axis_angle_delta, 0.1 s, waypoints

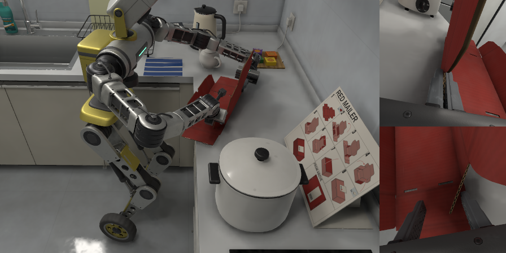R 416 -13 54, 2 61 -79, 99 -9 -5, 56. L 495 250 56, -12 -96 -25, -99 10 11, 2. Base. Camera 573 -1060 896, -18 74 -64, 97 26 2

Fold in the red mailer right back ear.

right position: -1.6 2.2 0.0; rotation: -0.96 -0.27 0.03 10.1; gripper: 5.5
left position: 0.3 0.0 -0.7; rotation: 0.28 0.11 0.95 1.2; gripper: 0.0
base: 0.0 0.0 0.0
